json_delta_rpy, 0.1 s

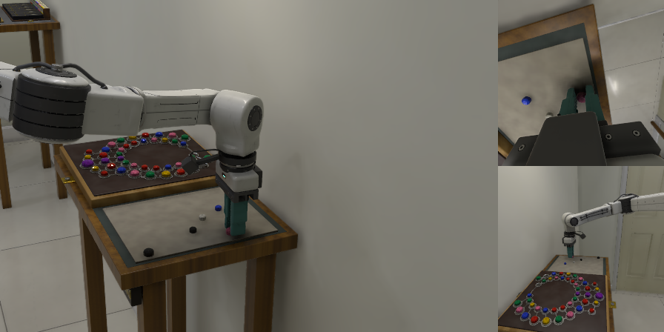R 787 -361 17, 0 0 -100, -30 -96 0, 17. Base. Camera 108 -1163 600, 61 69 -40, 76 -65 4

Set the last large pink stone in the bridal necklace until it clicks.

{"arm": {"position": {"x": 0.1, "y": 0.0, "z": 4.3}, "grip": 0.00}}
